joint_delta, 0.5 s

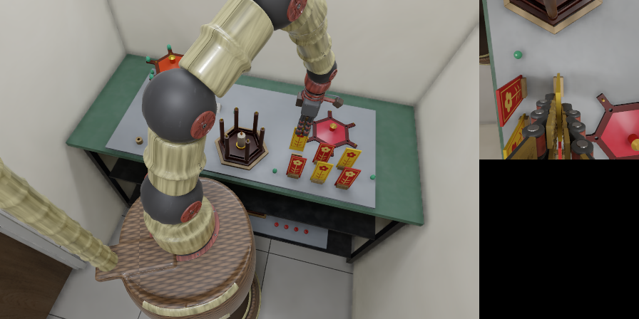R joints 54 16 37 91 0 35 -120, 349 -442 196, 0 0 -100, 91 -41 0, 4. Torso joints 344. Base. Camera -259 -82 1039, 52 -11 -84, -19 -98 2

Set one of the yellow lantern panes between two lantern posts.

R403424461532503587600496 B500500500
